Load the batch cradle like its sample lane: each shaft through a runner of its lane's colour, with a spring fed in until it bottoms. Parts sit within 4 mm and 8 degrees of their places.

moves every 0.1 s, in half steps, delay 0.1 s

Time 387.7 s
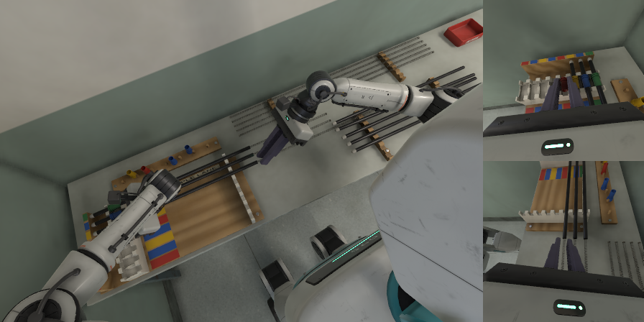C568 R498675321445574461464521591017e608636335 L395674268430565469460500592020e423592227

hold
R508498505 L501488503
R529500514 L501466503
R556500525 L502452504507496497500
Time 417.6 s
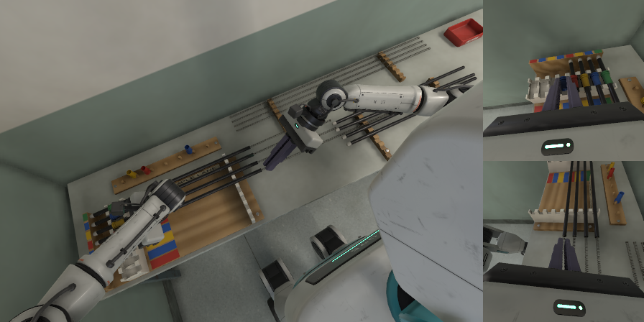C568 R501676315442570459461521590006e615634334 L398674262430565470460500592016e421593222

hold
hold
R500500500500500500511 L500502500500500500510
L500502500500500500503
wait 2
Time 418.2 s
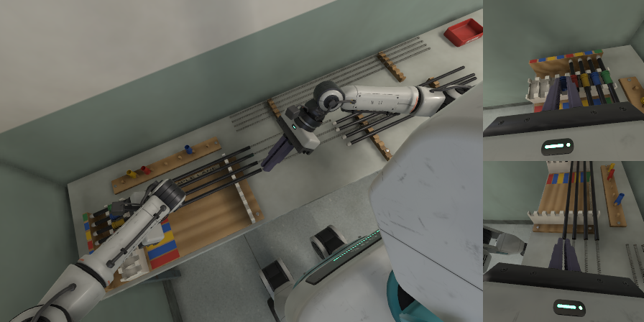C568 R500676315442570459461521590006e614634334 L399674262430565469460501591025e421593222

hold
hold
R504500501 L499498502
R521500509 L499478502
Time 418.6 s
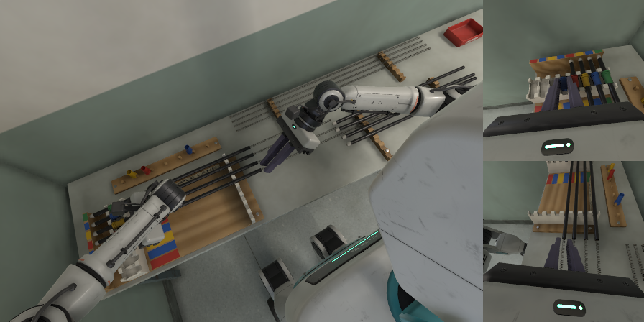C568 R500676315442570459461521590017e615634334 L398674262430565469460500592019e421593222

R541500517 L499456502501498498500
R567500529 L504450505510492492500
R586502537 L507454507519484486500
R595502541 L510466514531476478500
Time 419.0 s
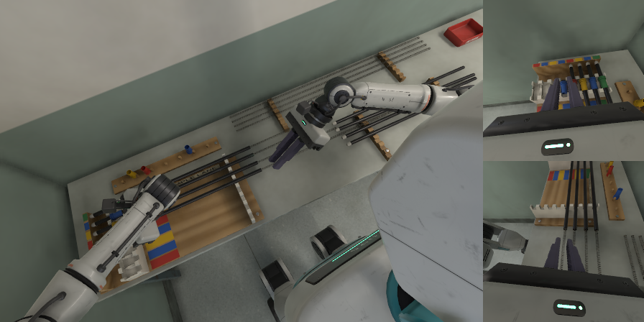C568 R512676320441570459462520590017e627632331 L399665263434569470456497590019e421589216

R595500541 L515476522541468470500
R595500541 L516478523545464467500e496496447
R596502544 L517476525546462466500e497498446
R597502542 L516476527546462466500
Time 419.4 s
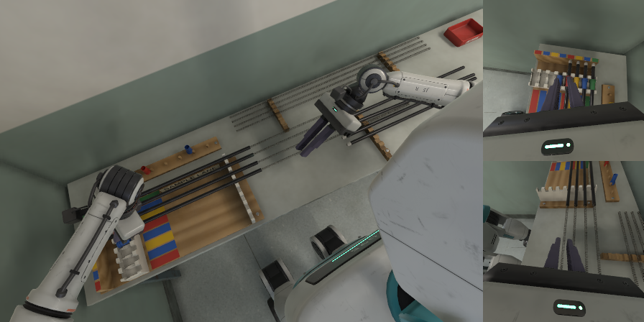C568 R533676329441570459461520590017e643626325 L402659268459589482433484572019e420588204

R593502540 L514476526544466469500
R582500535 L512478525538470472500
R568500531 L510480521533474476500
R548502522 L508486517526480482500
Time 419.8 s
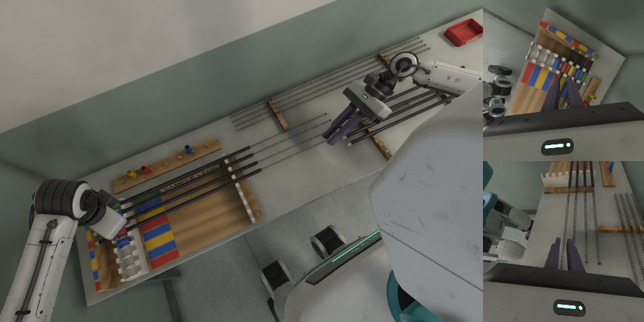C568 R553676338441570459461520590017e652620319 L405654273483598505413483547019e420592194

R528502511 L506488513519484486500
R513500506 L503492509513490492500
R503500502 L504496505509494494500
L502498501
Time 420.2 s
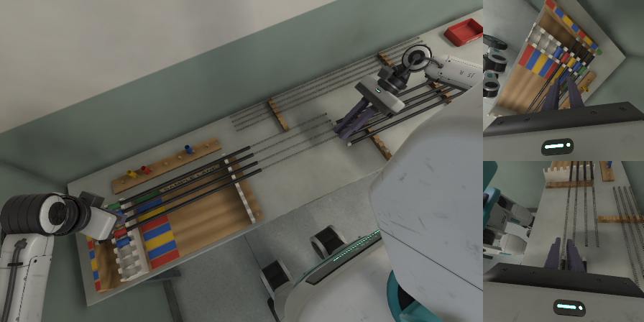C568 R559676340441570459461521590017e654619318 L406652276491598517408486535019e420594190

hold
hold
hold
R500500500500500500483
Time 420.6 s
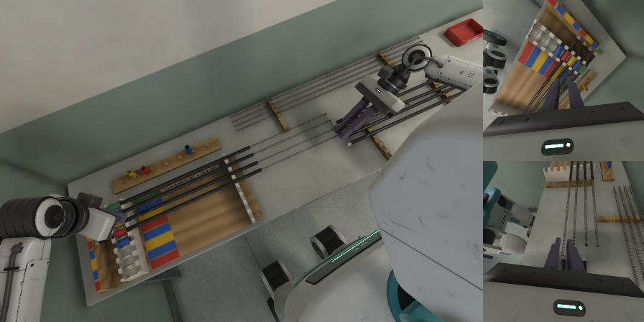C568 R559676340442570459461521590017e653619318 L407651276492598518407486534019e420594190

hold
hold
hold
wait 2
R497500498
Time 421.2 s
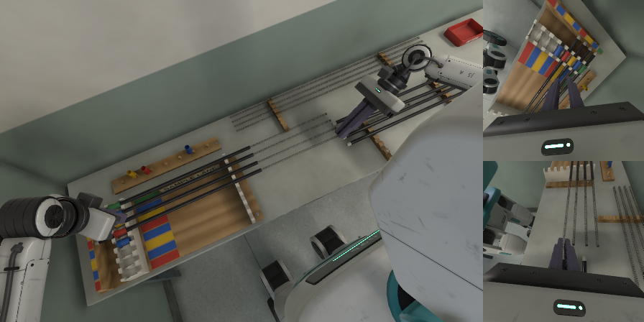C568 R559676340442570459461521590006e653619318 L407651276492598518407486534019e420594190

R481500492
R459500483
R433500471
R416500464e464520526
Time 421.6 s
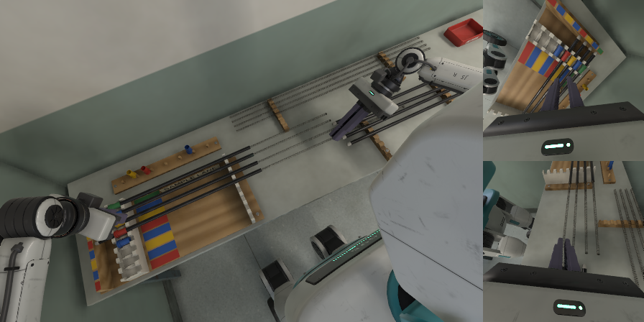C568 R550676336442570459461521590006e650622321 L407651276492598518407486534019e420594190

R407500460e454522530
R405498459e447526530
R406498457e443526529
R405500459
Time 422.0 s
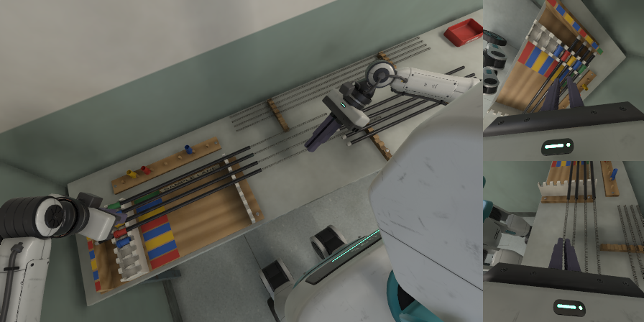C568 R529676327442570459461521590006e638628328 L407651276492598518407486534019e420594190

R405500459
R409498460
R422498466
R437500473
